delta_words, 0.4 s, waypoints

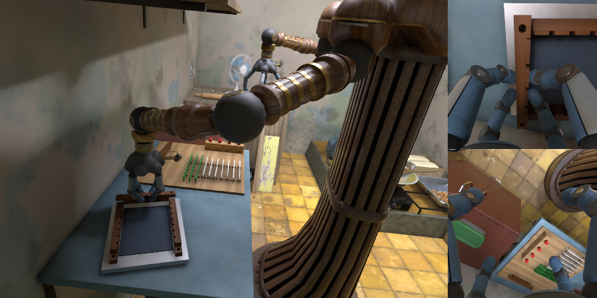R 240 368 1548, 0 100 0, -22 0 -97, 157, tips 0 -89 179, 89 0 179, 0 88 179, -88 0 179. L -225 601 838, 0 100 -1, 86 -1 -52, 29, tips 0 24 178, 24 -1 178, 1 -25 177, -24 0 178. Base. Camera 665, 4 43 90, 100 -8 0

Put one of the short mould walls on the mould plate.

R right 0 open 1t500500500i500500500m500500500r500500500 L down 9 close 15t500495498i494505497m495506498r505496498 B500500500
